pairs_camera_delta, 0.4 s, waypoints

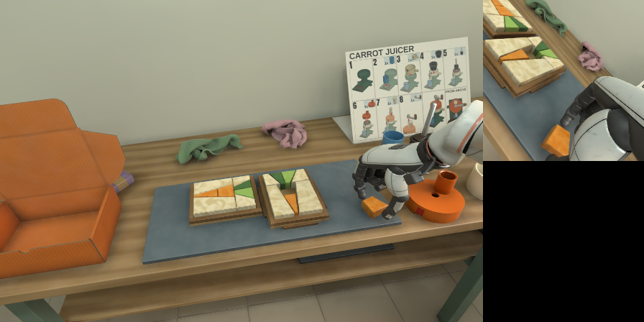R 324 100 706, 9 80 60, -45 -50 74, 34, tips 22 28 176, 22 105 178, 9 62 106, -15 57 94, -30 55 85. Base. Camera 571, -8 -80 -59

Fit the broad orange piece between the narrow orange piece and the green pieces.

position x=+0 y=+3 z=+3 rotation rx=+0.1 ry=+0.0 rz=+0.1 grip=-8 thumb thumb_x=+0 thumb_y=+5 thumb_z=+0 index index_x=+0 index_y=-7 index_z=+0 middle middle_x=+0 middle_y=+0 middle_z=+0 ring ring_x=+0 ring_y=+0 ring_z=+0 little little_x=+0 little_y=+0 little_z=+0 | base forward=+0 left=+0 turn_left=+0.0
